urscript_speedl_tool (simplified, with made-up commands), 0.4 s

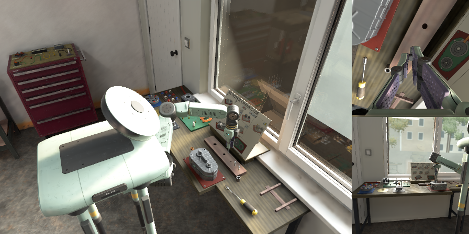R 280 1048 1091, 0 100 0, 58 -1 82, 6. Base. Camera 1209, -3 60 80, 100 4 0

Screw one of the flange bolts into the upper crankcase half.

speedl(in_tool([0.218, -0.065, -0.031, 0.00, -0.01, 0.21]), a=5)
rq_move(255)
set_base([0.000, 0.000, 0.000])
